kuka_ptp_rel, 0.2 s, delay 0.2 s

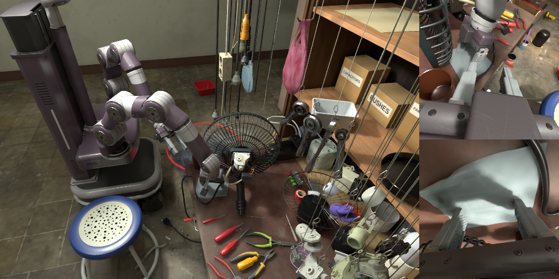R joints 33 35 30 80 31 45 -127, 454 -348 17, 13 35 -93, -94 35 0, 77. L joints -59 3 51 95 -3 -33 2, 329 -263 167, 44 -78 -45, -87 -50 0, 40. Torso joints 176. Camera 280 -1108 915, 16 75 -64, 98 -20 0

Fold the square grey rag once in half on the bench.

R: PTP_REL {A1 -0.19, A2 -1.32, A3 -0.75, A4 0.89, A5 -5.94, A6 -1.50, A7 4.96}
R: GRIP(75.2)
